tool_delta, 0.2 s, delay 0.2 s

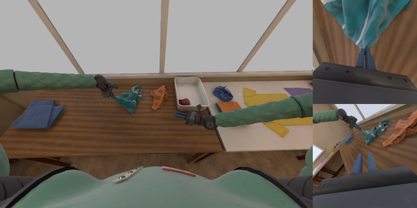R 139 610 376, -88 23 41, 47 40 79, 15. L -373 666 599, 4 97 25, -14 26 -96, 5. Base. Head 0 52. Camera 795, 0 79 61, 100 0 0

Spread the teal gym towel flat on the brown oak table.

R500500500500500500500 L465510502500500500501 B500500500 E500499
